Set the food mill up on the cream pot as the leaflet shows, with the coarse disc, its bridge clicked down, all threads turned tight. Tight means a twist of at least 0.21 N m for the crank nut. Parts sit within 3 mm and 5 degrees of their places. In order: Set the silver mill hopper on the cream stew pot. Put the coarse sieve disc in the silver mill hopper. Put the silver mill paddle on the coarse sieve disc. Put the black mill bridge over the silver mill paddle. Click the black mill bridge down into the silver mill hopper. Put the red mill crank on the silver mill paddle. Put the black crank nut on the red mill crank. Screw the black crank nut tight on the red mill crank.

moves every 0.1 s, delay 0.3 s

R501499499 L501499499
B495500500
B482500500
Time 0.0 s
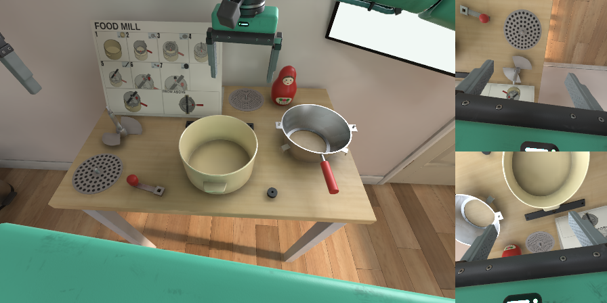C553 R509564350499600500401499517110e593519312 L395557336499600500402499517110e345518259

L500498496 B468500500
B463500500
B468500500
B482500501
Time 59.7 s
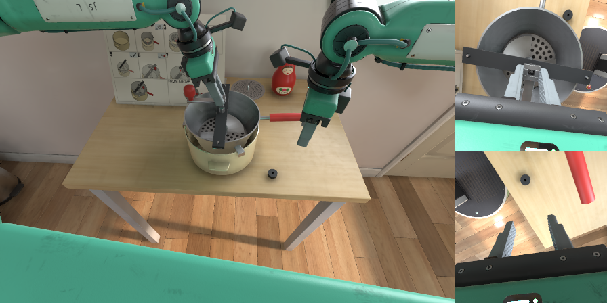C553 R543584324500600500538500593050e628520290 L496582354531595498494500400024e390523329

hold
hold
L500501499
hold
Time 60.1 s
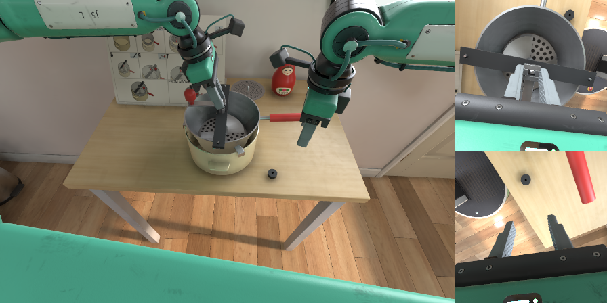C553 R543584324500600500538500593050e628521290 L496583355532595499495501400024e390525329

R500500499501500501500 L500501499500500500518
R499508500502500504500
R498517500503499508500 L500498499
R497530500505498513500e520526490 L498488499
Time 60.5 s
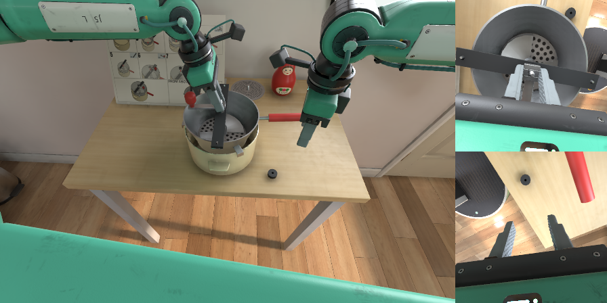C553 R543584324500600500538500593050e628521290 L496586354531595498494500400024e390525329

R496539501507497518500e527537484 L494478499500500501500
R496544501507496522500e529546479 L481473502501500503500
R496545501508496523500e528548475 L467473504501500505508
R495543500507497521500 L454479506500500507500
